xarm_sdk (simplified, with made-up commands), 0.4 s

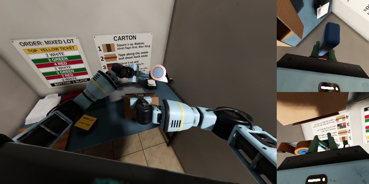R 517 75 249, 90 25 -36, -26 96 1, 30. L 671 67 297, 66 -56 -51, 62 1 79, 22. Base. Head 9 41. Camera 96 13 649, 74 11 -66, 15 -99 0
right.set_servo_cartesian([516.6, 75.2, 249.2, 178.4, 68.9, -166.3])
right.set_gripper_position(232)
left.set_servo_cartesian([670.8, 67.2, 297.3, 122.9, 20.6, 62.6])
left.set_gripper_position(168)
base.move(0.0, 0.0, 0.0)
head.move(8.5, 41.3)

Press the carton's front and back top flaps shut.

right.set_servo_cartesian([556.0, 84.9, 235.3, 179.1, 71.6, -166.7])
left.set_servo_cartesian([688.9, 6.4, 315.5, 128.9, -6.6, 56.0])
left.set_gripper_position(0)
head.move(8.7, 41.4)
